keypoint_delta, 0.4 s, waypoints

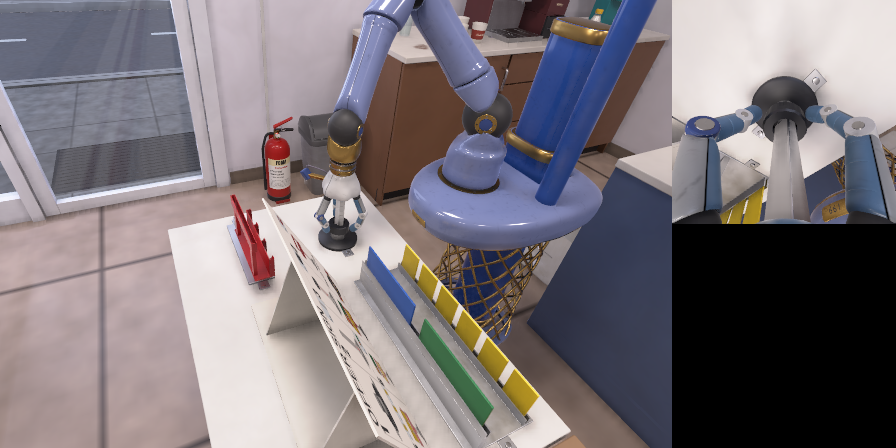R 40 604 764, 0 100 0, 79 0 62, 57, tips 0 -37 146, 31 19 146, -32 18 146. Base. Camera 658, 3 62 78, 100 -5 0

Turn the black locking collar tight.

R501500500505500503494500495t500504500i496497500m504498500 B500500500
